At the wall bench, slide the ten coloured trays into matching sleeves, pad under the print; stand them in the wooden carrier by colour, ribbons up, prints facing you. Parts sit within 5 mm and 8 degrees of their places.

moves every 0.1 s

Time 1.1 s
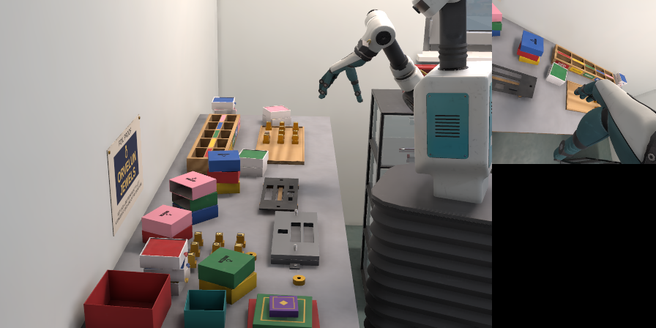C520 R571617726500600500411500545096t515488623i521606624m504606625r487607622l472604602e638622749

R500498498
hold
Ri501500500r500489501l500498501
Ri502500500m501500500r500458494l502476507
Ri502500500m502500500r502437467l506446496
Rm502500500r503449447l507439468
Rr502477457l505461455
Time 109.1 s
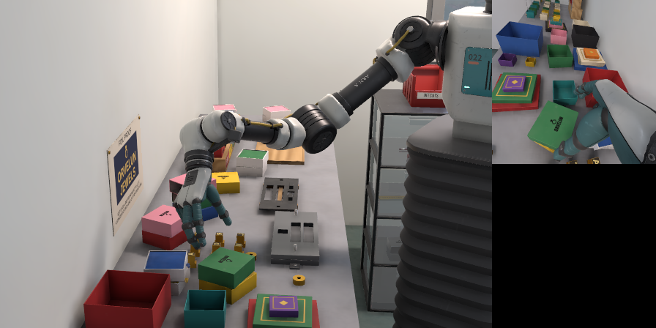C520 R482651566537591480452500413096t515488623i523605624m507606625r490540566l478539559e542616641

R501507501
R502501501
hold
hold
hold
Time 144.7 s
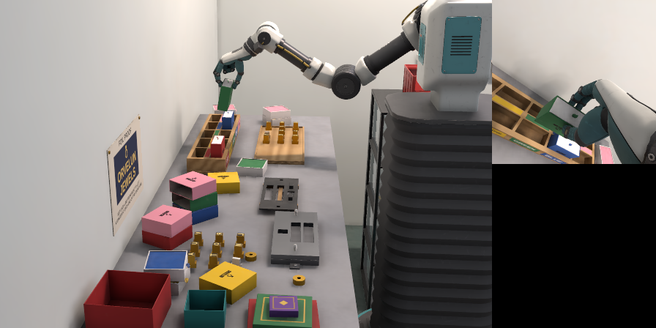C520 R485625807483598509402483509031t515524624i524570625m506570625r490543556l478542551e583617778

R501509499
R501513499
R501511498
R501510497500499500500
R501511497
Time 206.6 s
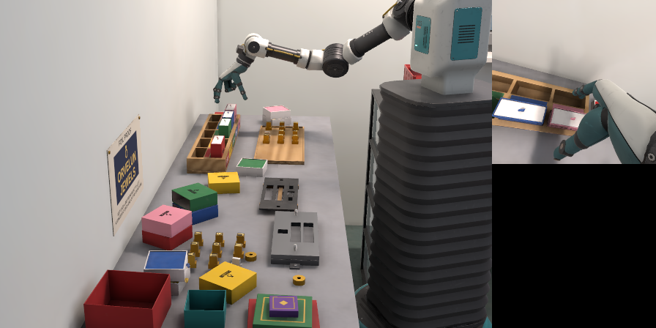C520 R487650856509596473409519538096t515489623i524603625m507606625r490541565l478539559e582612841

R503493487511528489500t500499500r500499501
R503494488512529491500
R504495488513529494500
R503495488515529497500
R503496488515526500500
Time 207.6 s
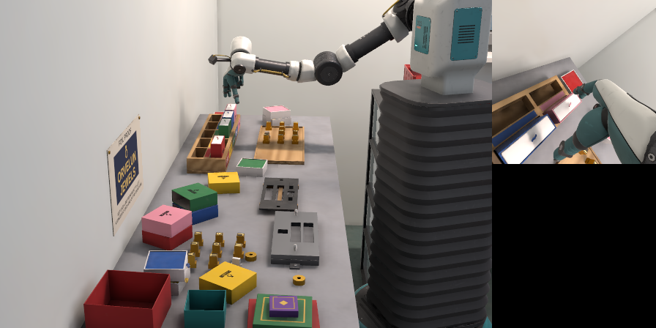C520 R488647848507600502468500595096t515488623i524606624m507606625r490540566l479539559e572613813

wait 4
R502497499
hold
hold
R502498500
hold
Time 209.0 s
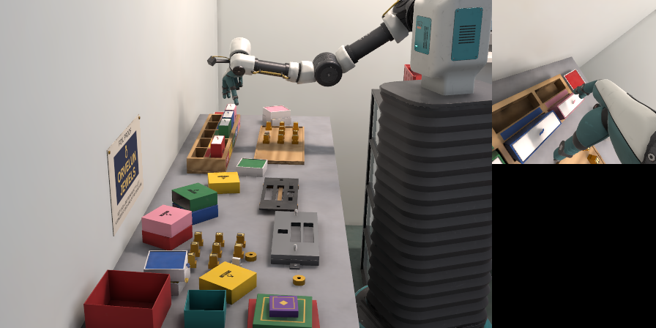C520 R487647842507600502467500595096t515488623i524606624m507606625r490540566l479539559e571613809

B516528512
B519536515
B521542518
B524547520
B527552522
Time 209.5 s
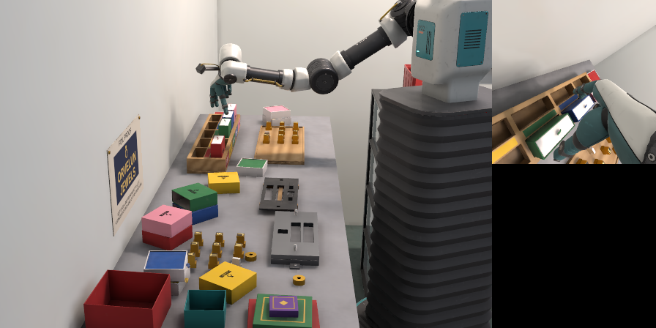C520 R477647807507600503461500592096t515488623i524606624m507606625r490540566l479539559e564613782

B529556524
B530559526
B531561527
B533564528
B533565528
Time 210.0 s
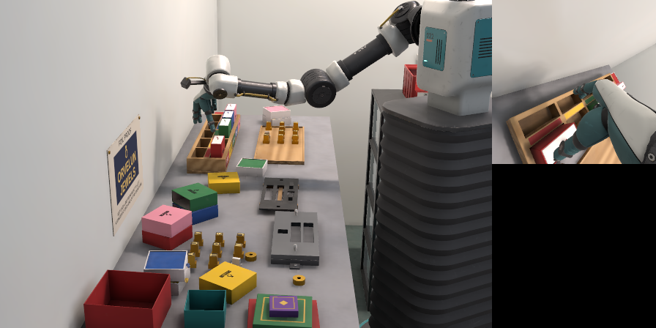C520 R466647754507600503453500588096t515488623i524606624m507606625r490540566l479539559e556613738

B533565528
B532563527
R502498501 B531561526
B530559525
B528554523
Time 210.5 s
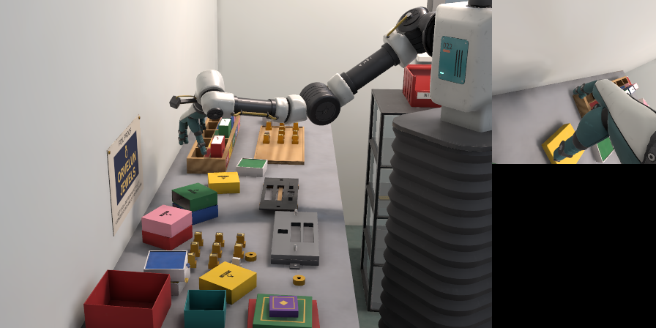C520 R461647699507600504444500583096t515488623i524606624m507606625r490540566l479539559e552613692

B526550522
B523544519
B520540517
B517533514
B514526511
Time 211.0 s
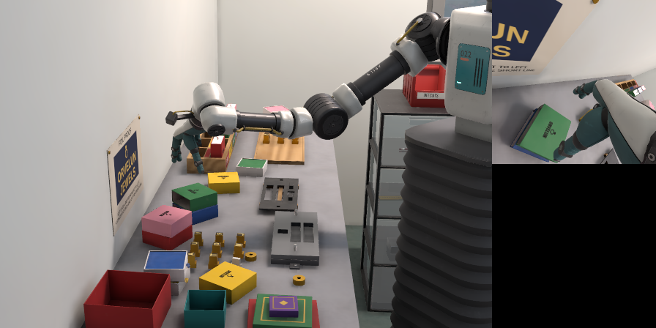C520 R461647663506600505439500579096t515488623i524606624m507606625r490540566l479539559e552613660

B510519508
B506511505
hold
hold
hold
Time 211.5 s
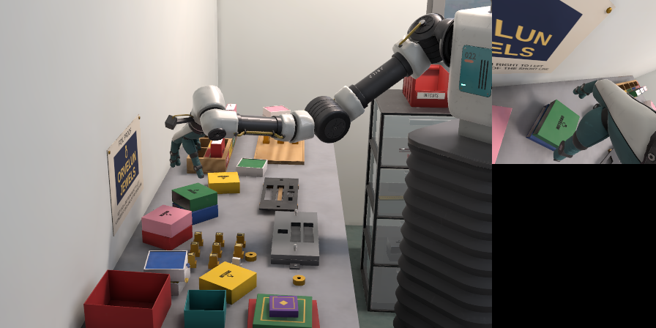C520 R461648657506600505438500578096t515488623i524606624m507606625r490540566l479539559e552613652

hold
hold
hold
hold
hold
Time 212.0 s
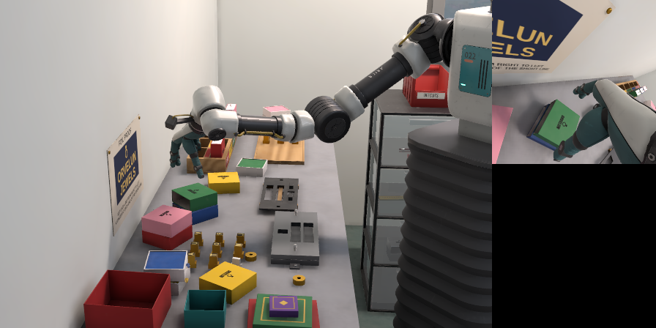C520 R461647656506600505438500578096t515488623i524606624m507606625r490540566l479539559e552613652

hold
R500506501
R498514501
R497524501500500501500
R497528501
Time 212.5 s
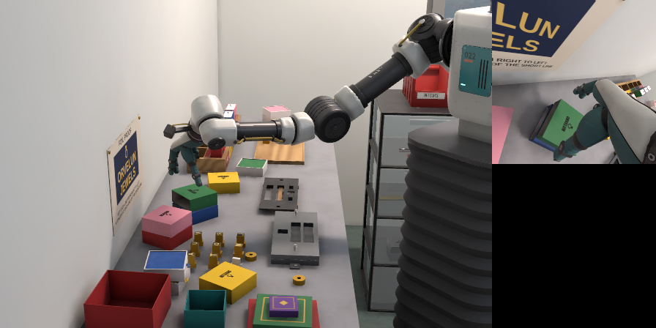C520 R460655657506600505438500578096t515488623i524606624m507606625r490540566l479539559e552613652

R499528501
R500521500
R502516500
R502512500
R502507500
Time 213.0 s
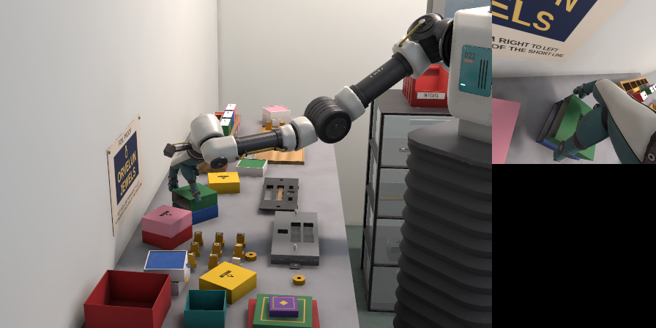C520 R459666657506600505438500578096t515488623i524606624m507606625r490540566l479539559e552613650

hold
hold
Rt500505501i500493501m500494500
R502498500500501500500t500511501m500489500
Rt500508501i500493500m500495500
Rt500506500i500496500m500495500
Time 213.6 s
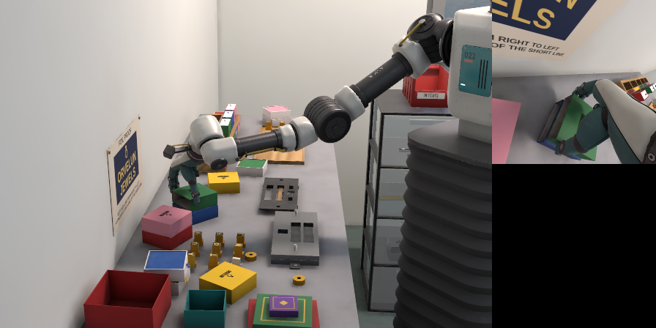C520 R459666657506600505439500579089t515495624i524599625m507599625r490540566l479539559e552612650

Rt500505501m500498500
Rt500511502i499495501m500495500r500500497l500500498
Rt500516503i499493502m499493501
Rr500500497l501500497
Rt500516501i500490501m500491500r500500497
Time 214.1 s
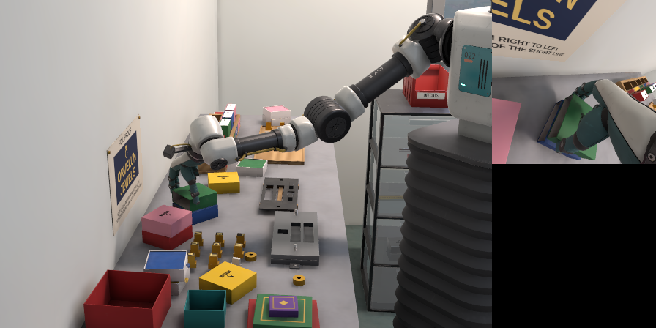C520 R459666657506600505439500579086t515497625i524598625m506598626r490540563l479539557e552612650

Rr500500497l501500498
Rr500500497l500500498
hold
R502493501r500501497l500500498
R502485502500499500500
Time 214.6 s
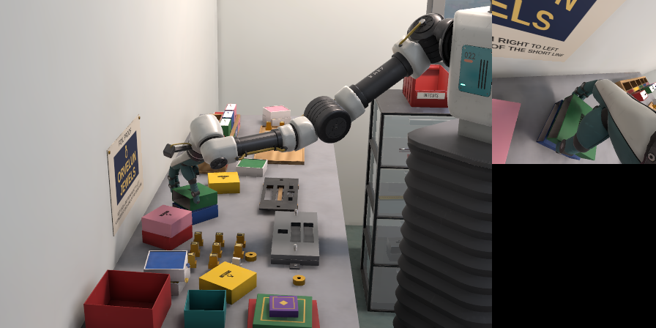C520 R459665657506600504439500579085t515497624i524597625m507597625r490540559l479540554e552612650

R502482511504496499500i499492501r500501498l500501498
R504485525511492498500
R506490540518488496500t501515501i499493501r499501498l500501498
R508492551522485494500
R509491555526483493500
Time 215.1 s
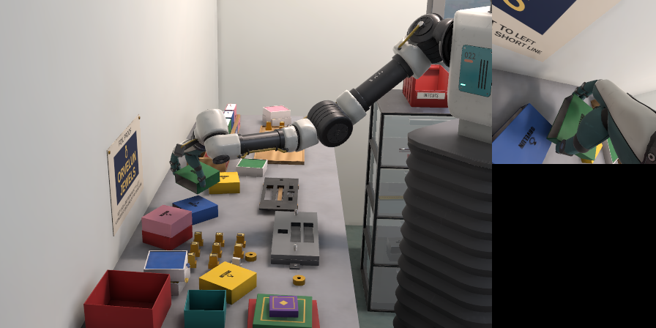C520 R461659676509594532424486564085t515497624i524597625m507597625r490541556l478541551e555618659

R510489555528483492500t501514501m500494500r500502499l500501499
R510486550528483490500t500512501i500493501
R510484547528484489500t500511501i500494501l500501500
R510482542529485489500t500510501i500495501m500495500
R510480539529486489500m499496500
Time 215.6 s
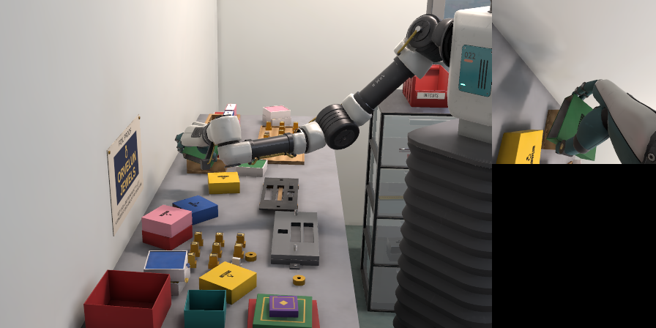C520 R466651703508564576407478528086t515496624i524597625m507597625r490543556l478542551e562625675

R510478534529486488500t500509502
R510476530530487487500r500500501
R510475525530488487500m500496500
R509474521530489487500t500514501i499493501m500494500
R509474516530489487500t500517501i499492501m500492500
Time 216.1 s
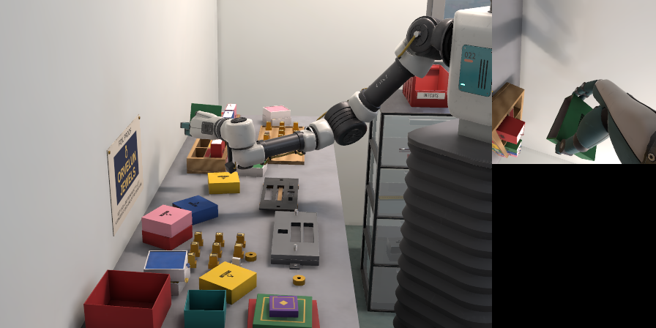C520 R469637717497516599400494498086t515496624i524597625m506597625r490543556l478542551e570627690

R508474512530490487500
R508474508530491487500i500491501r500500499
R507475503531491488500
R508476498531491488500
R508477495531492488500t500514501i500492501m500493500
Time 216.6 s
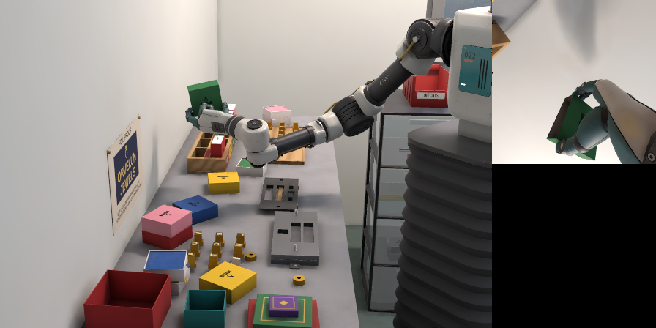C520 R472623719478464591404522486085t515497624i524597625m506597625r490543556l478542551e578625704

R508478491532493489500
R508480487532493489500t500513501i499493501
R509482483532493490500t500512501m500494500
R509484481532493491500t500511501i499494501
R510487478533494491500i500494501m500495500
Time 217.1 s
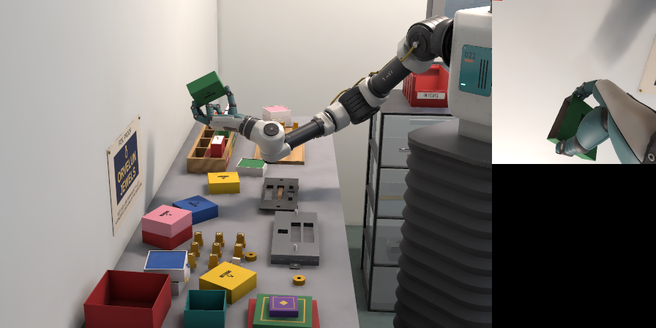C520 R475613710459427555411546494086t515496624i524597625m506597625r490543556l478542551e584620716

R511489475533494492500t500510501i500495501
R513492471533493493500t500509501m500496500
R514494469533493494500
R516497467534493495500r500500501
R518501467533493496500l501499501
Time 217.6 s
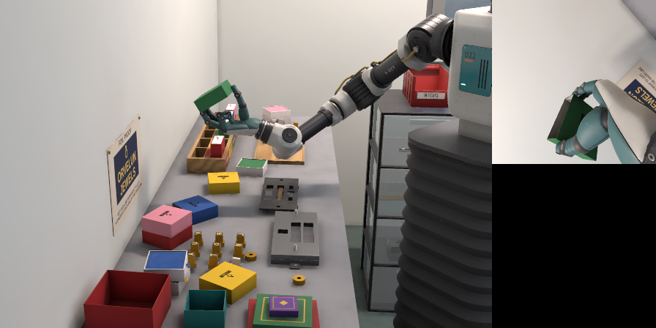C520 R482611693446416500417554514087t515496624i524597625m506597625r490543556l478542551e588612726

R521505465534492497500
R523507463534492498500
R525510463534491499500
R528513463533490500500
R531516464533490501500
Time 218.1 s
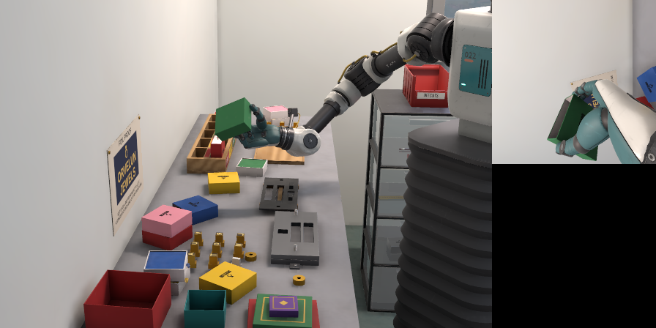C520 R495617672448434445414542531087t515496624i524597625m506597625r490543557l478541552e590602733

R534519465532489502500
R537521466532488503500
R541522467532487504500
R544524469531486506500
R545525472529485507500
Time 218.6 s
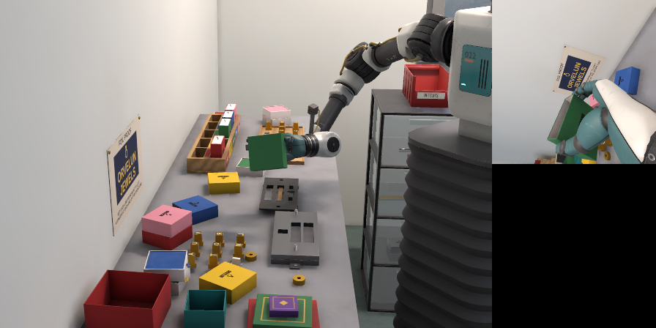C520 R517631654468474409406518528087t515496624i524597625m506597625r490543557l478541552e590593737

R546524476527485507500
R544522481524485507500
R537518485519487506500
R528513489514490504500
R517507494508494503500
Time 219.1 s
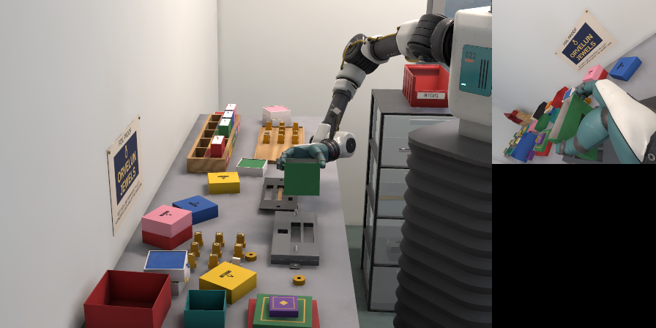C520 R537642646490505401400501510087t515496624i524597625m506597625r490543557l478541552e589587739

R507502497
R502500498501499500500t502509502
hold
hold
Rt500514501i499493501m500494500
Rt500517501i499491501m500493500r500500499
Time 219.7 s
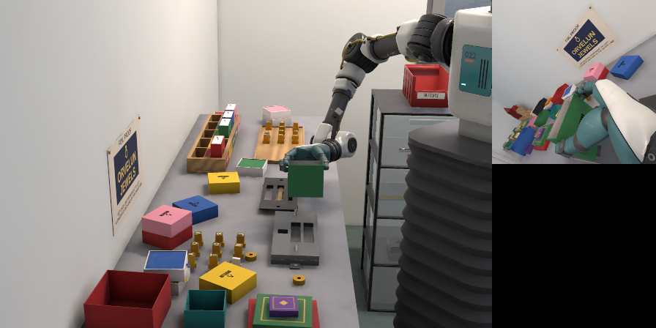C520 R538643646492507401400500508086t516496624i524597625m506597625r490543557l478541552e588586739

R498499499m500492500l500501499
R498499498
R498499498t500514501
Rt500513501i500493501m500493500
Rt500512501m500494500
Rt500511501i500494501m500495500
Rt500510501i500495501m500496500
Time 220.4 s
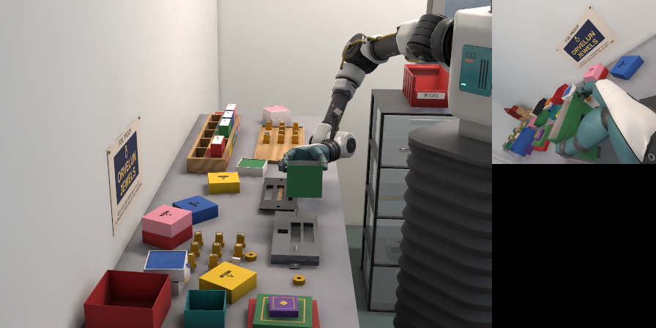C520 R537643646492507401400500508086t515496624i524597625m506597625r490543556l478542551e588587739

Rt500509501 B499499500
B497496500
Rt501508501r500500501l500499501 B494493500
B491489500
B489486500
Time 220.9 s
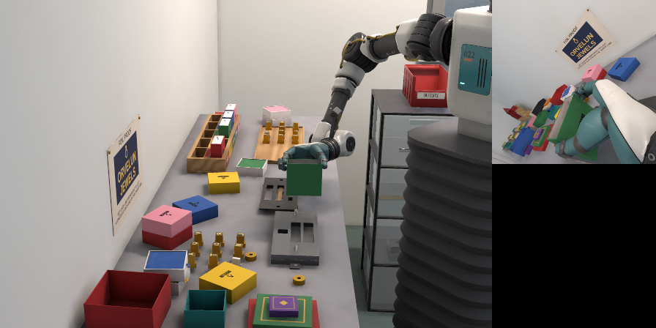C520 R537643650492507401400500508087t515496624i524597625m507597625r490543557l478541552e588587742

B487483500
B485481500
B482478500
Ri499496501 B480476500
B479474500
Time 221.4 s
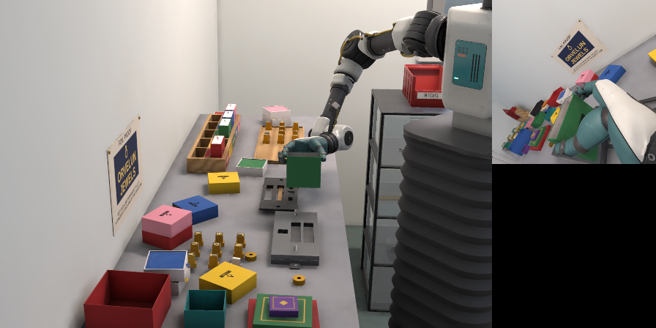C520 R538643665492507401400500508087t515496624i524597625m506597625r490543557l478541552e589587756

B478472500
Rt500510502i500494501l501500500 B476470500
Rt500512502m500495500 B474469500
Rr499500499 B474468500
Rt500516501i500492501m500493500l500501499 B473467500
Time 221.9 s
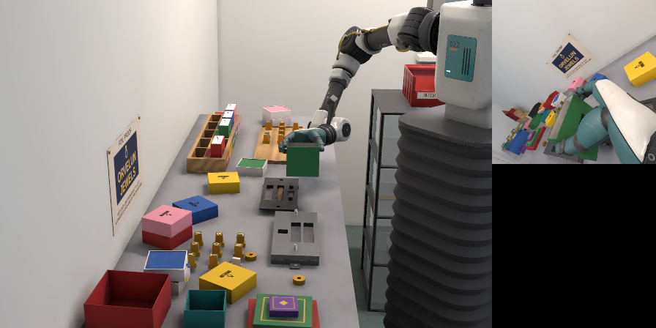C520 R540643686492507401400500508086t515496624i524597625m506597625r490543557l478541552e591587777

Ri500491501m500492500 B472465500
Rt501516501 B472465500
B472466500
Rt501514502i499493501m500493500 B473467500
Rt501513502 B473466500
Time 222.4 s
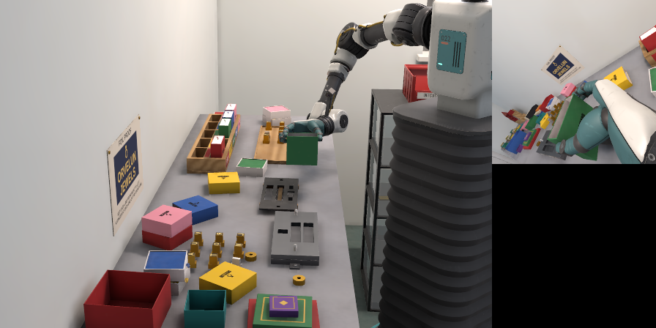C520 R541643709492507401400500508086t515496624i524597625m507597625r489543556l478542551e592587800

Rt501512502i499494501m500494501 B474467500
Rt501514501i500493501 B474469500
Rt501516501i500492501m499493500 B476471500
B477472500
Rm500492500 B479474500
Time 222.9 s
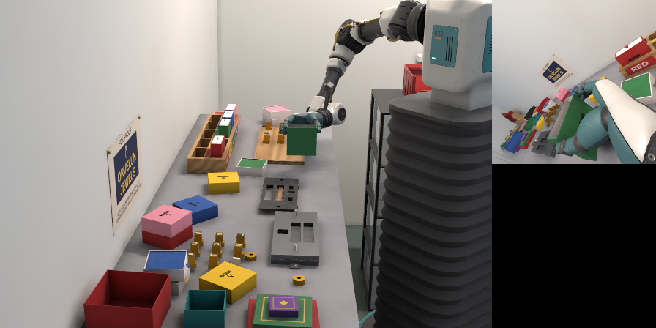C520 R543643730492507401400500508085t515497624i524597625m506597625r489543556l478542551e594587821

B481476500
Rt501515502m500493500 B483478500
Rt501514502i499493501 B485481500
B487484500
Rt501516501i499492501 B489487500
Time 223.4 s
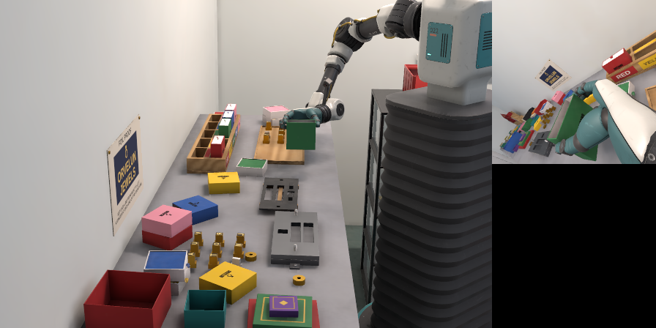C520 R543643744492506401400500508086t515496624i523597625m506597625r489543556l478542551e594587835

B492490500
B495493500
Rm500492500 B497496500
Ri500492501m500493500
Rt500514501
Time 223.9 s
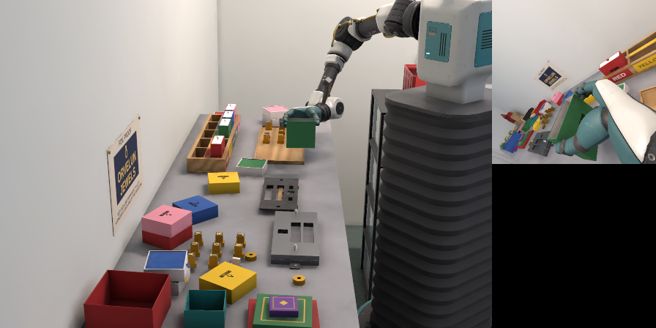C520 R543643747492507401400500508085t515497624i524597625m506597625r489543556l478542551e595587840

Ri500493501m500494500
Rt500513502
Rt501512502i500494501
Rt501511502m500495500
Rt501515501i500493501m500494500
Rt501516501i499492501m500493500
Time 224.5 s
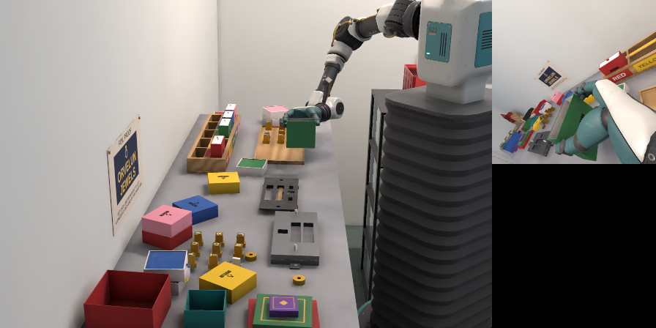C520 R543643747492507401400500508086t515497624i524597625m506597625r489543556l478542551e595587840

hold
Rm500492500
Ri500492501m500493500
R500503499t500514501
R500508499i500493501
R499517499t500513501m500494500
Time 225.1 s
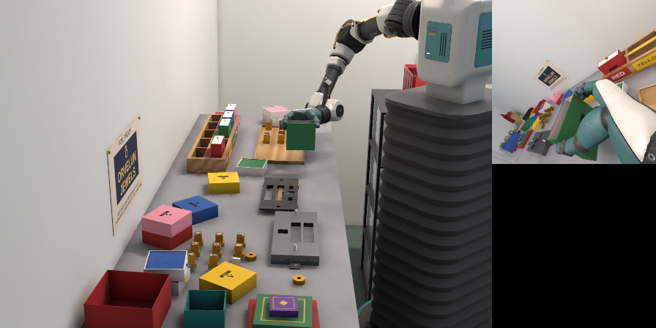C520 R544646747492506401400500508086t515497624i524597625m506597625r489543556l478542551e597590840

R499524499499500500500t500512502
R499530498t501511502i500494501m500495500
R500532498500499499500
R500528498t501514501i499493501m500494500
R499522499t501516501i499492501m500493500
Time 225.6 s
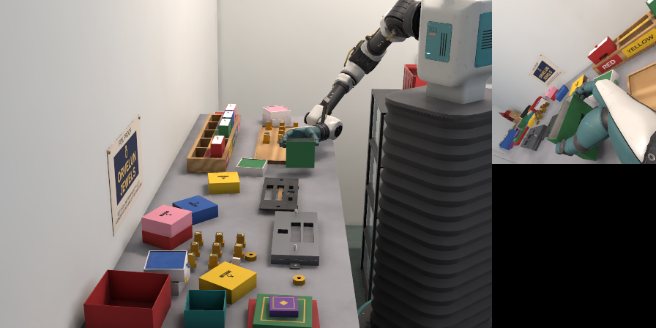C520 R543661746493505400400501508086t515496624i524597625m506597625r489543556l478542551e609607835

R499515499t501516501
R500511499t500513501i500493501m500494500
R500505499t500505501i500497501m500498500
R500501499t500499500i500501500m500501500
Rt500497500i500503500m500503500
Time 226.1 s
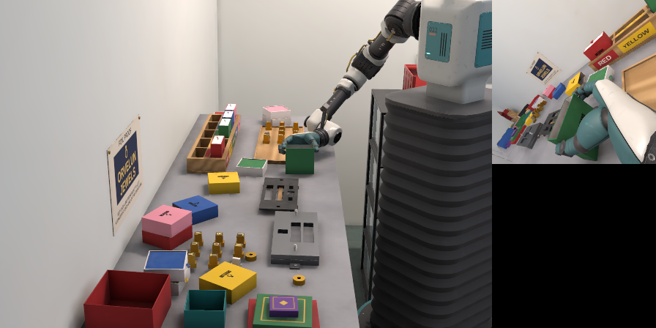C520 R543665746493505400400501507089t515495624i524598625m506598625r489543556l478542551e611612832

Rt500496500m500505500
Rt500492499i500507499m500509500r500499504l500500502
Rt500494499m500506500l501498505
Rt500497499r501497504l501497505
Rr500499505l501498505
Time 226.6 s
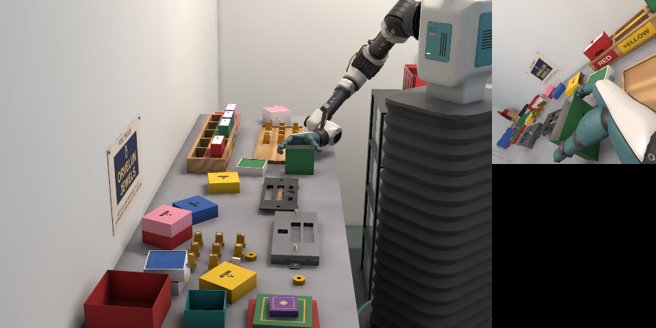C520 R543665746493506400400501507096t515487623i524606624m507606625r490540561l479540556e611611832

Rr500499505l500500503
Rr500500504l500500502
Rl500500502
Rr500500501
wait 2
R501493506
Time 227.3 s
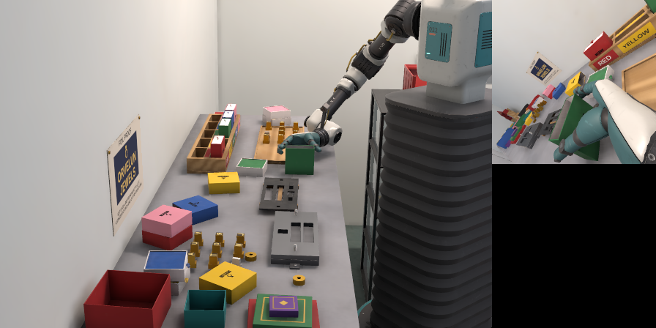C520 R543665746493506400400501507096t515487623i524606624m507606625r490540566l478539559e611611832

R501486513499501500500
R498480514497502498500
R493475511492503496500
R486467506484506493500
R479461501476509490500
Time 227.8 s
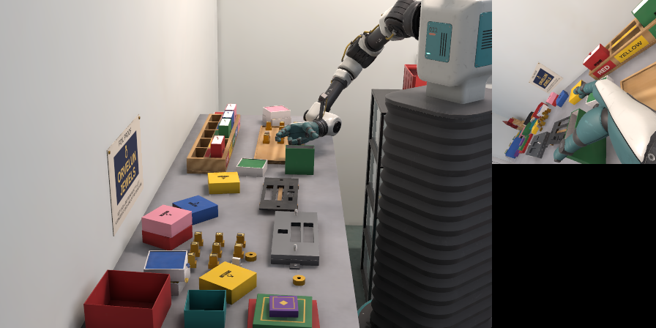C520 R540654753488495401401508512096t515487623i524606624m507606625r490540566l478539559e606602837

R475458500471510487500
R474460503469510487500
R475462506467510487500
R475465508466509487500
R476467510466508488500
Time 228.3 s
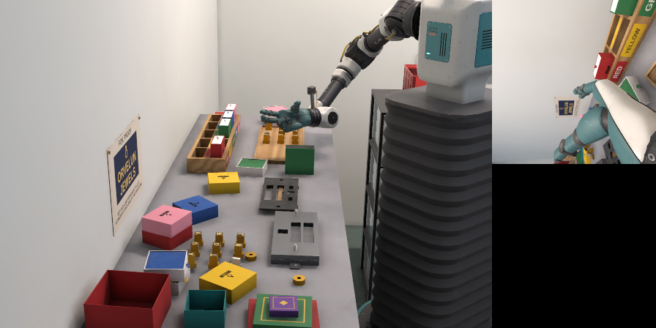C520 R526632756465449421409539515096t515487623i524606624m507606625r490540566l478539559e605603836

R476470513466508489500
R478474515466507489500
R479477515466507490500
R480481516465506491500
R482483517465506492500
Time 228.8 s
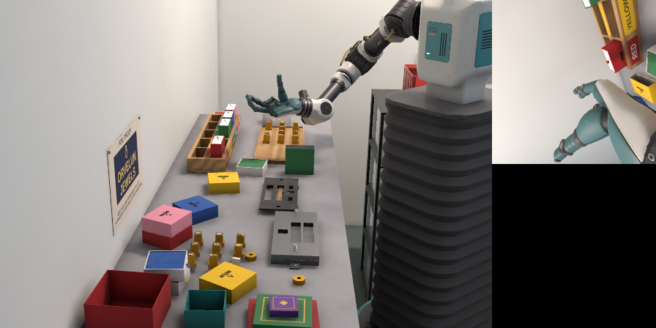C520 R514618766446422469419559494096t515487623i524606624m507606625r490540566l478539559e605609833

R483487518465505492500
R484490518465505492500
R485494517465505493500
R486497516465505494500
R488500515464505494500
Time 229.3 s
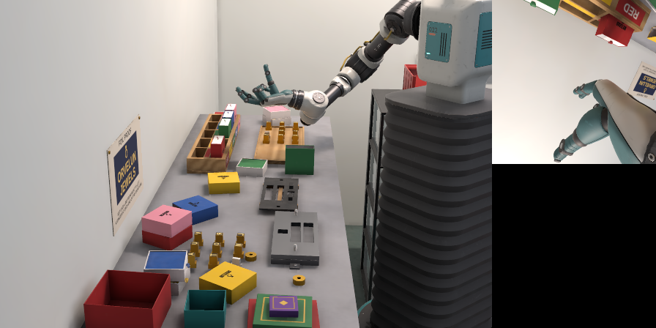C520 R505615778435428524425555464096t515487623i524606624m507606625r490540566l478539559e605614829

R489503513465505494500
R490506512465505495500
R490508510464505496500
R492511507464505496500
R493513504465505496500
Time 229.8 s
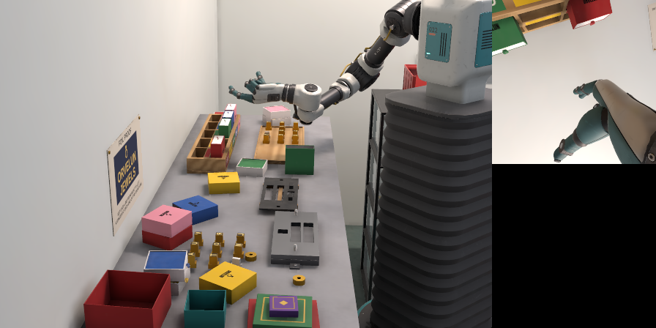C520 R500620787434464566425530441096t515487623i524606624m507606625r490540566l478539559e604621823

R494514501465506496500
R494515499464506496500
R495517495464506497500
R496518493464507497500
R497519489465507496500
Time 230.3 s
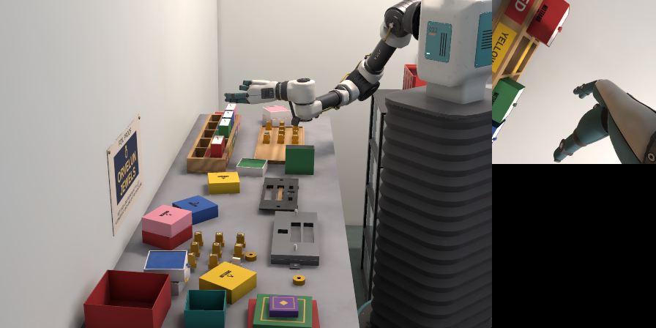C520 R497631787442517580419496442096t515487623i524606624m507606625r490540566l478539559e603628815

R498519486465507496500
R499519482465507496500
R499518479465507495500
R500518475465508495500
R501517472465508494500
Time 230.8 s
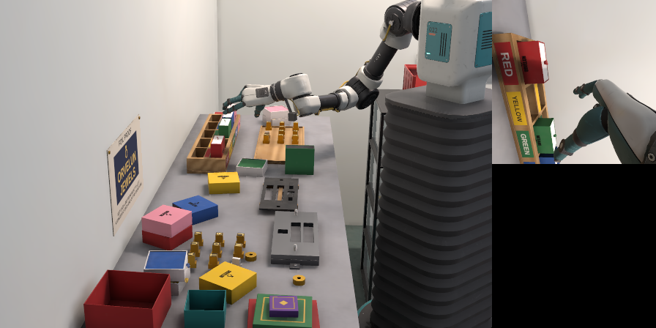C520 R497644777455567559411472464096t515487623i524606624m507606625r490540566l478539559e601633806

R502516469465508494500
R502514466465508493500
R503513463466509492500
R504510460466509491500
R505508457467509490500
